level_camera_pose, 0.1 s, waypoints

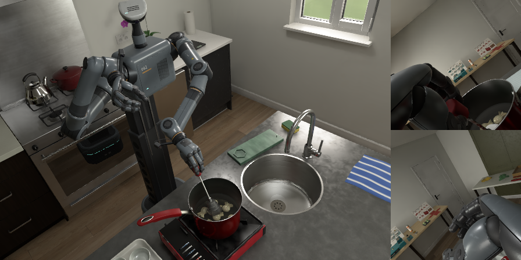R -244 516 823, 83 37 -40, -42 -5 -91, 27, tips 17 25 123, 25 68 125, 6 68 124, -13 40 66. L -91 870 828, 32 84 -43, -52 54 66, 17, tips 17 -29 123, 25 -63 124, 6 -63 125, -14 -43 56. Base. Camera 2100, -7 62 78, 99 11 0
R439629456583537460458495409027t500500500i500500500m500500500r500500500 L477717457532584457448554566017t500500500i500500500m500500500r500500500 B500500500

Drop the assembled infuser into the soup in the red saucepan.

Rt500501500i500501500m500501500 L476719458533584457448554566002t503472489i499514495m500516492r500501501
